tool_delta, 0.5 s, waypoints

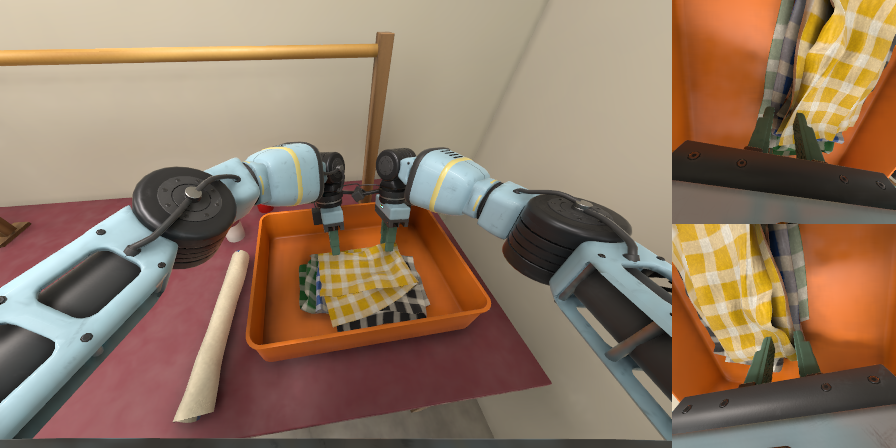R 136 460 390, -1 94 -34, -15 34 93, 26. L -3 461 378, 11 93 -34, 14 -35 -93, 26. Base. Head 0 45. Camera 1315, 0 70 71, 100 0 0

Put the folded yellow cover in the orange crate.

R502507465487500499503 L501499468513500501503 B500500500
